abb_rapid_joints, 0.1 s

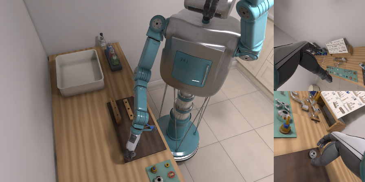R joints 38 5 -38 59 2 -56 39, 581 -119 62, 0 0 -100, 100 -5 0, 53, tips 15 12 124, 24 81 125, 7 81 126. L joints 152 -9 -59 19 66 -110 27, 415 60 867, 19 0 -98, -98 0 -19, 96, tips 15 12 123, 21 -106 124, 4 -106 125. Torso joints 435. Base. Camera 1007 134 1133, -59 -31 -75, -47 88 0
T_ROB_R: MoveAbsJ [37.7,5.2,-37.7,59.3,1.9,-55.8,39.0], vmax, fine, tool0;
T_ROB_R: g_MoveTo 53.3;
T_ROB_R: Set_thumb [14.7,12.5,124.5];
T_ROB_R: Set_index [23.5,80.7,125.5];
T_ROB_R: Set_middle [6.6,80.9,125.5];
T_ROB_L: MoveAbsJ [152.4,-8.7,-59.2,19.0,66.0,-110.4,26.7], vmax, fine, tool0;
T_ROB_L: g_MoveTo 96.0;
T_ROB_L: Set_thumb [15.2,12.0,123.1];
T_ROB_L: Set_index [21.2,-105.7,124.2];
T_ROB_L: Set_middle [4.1,-106.2,125.3];
Set_torso [435.2];
Set_base [0.0,0.0,0.0];

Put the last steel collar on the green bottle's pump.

T_ROB_R: MoveAbsJ [37.7,4.9,-37.8,58.1,1.7,-54.8,39.1], vmax, fine, tool0;
T_ROB_R: g_MoveTo 51.4;
T_ROB_R: Set_thumb [14.8,15.4,124.5];
T_ROB_R: Set_index [23.5,78.2,125.5];
T_ROB_R: Set_middle [6.6,78.3,125.5];
